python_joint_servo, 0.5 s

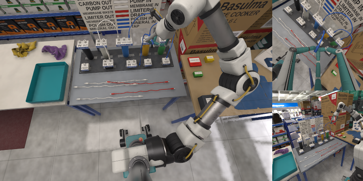R joints 140 44 -89 82 -77 99 -62, 605 -182 1257, 46 10 -88, 21 -98 0, 6, tips 0 -14 199, 3 6 197, -6 6 198. Torso joints 240. Base. Camera 157 -16 1737, 35 -5 -93, -16 -99 0
arm.servo_j([2.439, 0.772, -1.550, 1.423, -1.346, 1.723, -1.079])
arm.gripper.move(0.006)
arm.move_thumb(0.000, -0.014, 0.199)
arm.move_index(0.003, 0.006, 0.197)
arm.move_middle(-0.006, 0.006, 0.198)
torso.move(0.240)
base.move(0.000, 0.000, 0.000)

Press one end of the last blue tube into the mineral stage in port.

arm.servo_j([2.407, 0.840, -1.476, 1.444, -1.242, 1.767, -1.365])
arm.gripper.move(0.016)
arm.move_thumb(0.000, 0.009, 0.190)
arm.move_index(-0.014, -0.008, 0.187)
arm.move_middle(0.012, -0.012, 0.187)
